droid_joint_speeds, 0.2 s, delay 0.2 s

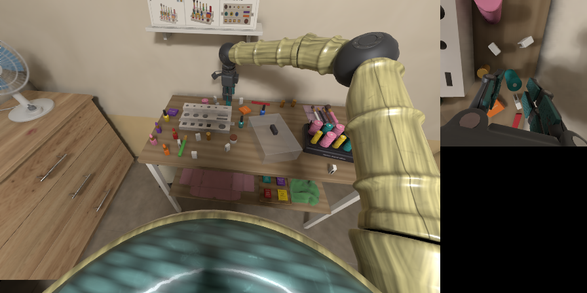R joints 107 7 63 68 -75 -68 -26, 921 105 79, 20 -2 -98, 97 -11 20, 46. Torso joints 519. Camera 126 13 582, 63 11 -77, 18 -98 0

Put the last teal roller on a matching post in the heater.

[-0.03, -0.01, 0.00, -0.03, -0.01, -0.02, -0.02, 0.59, 0.000]
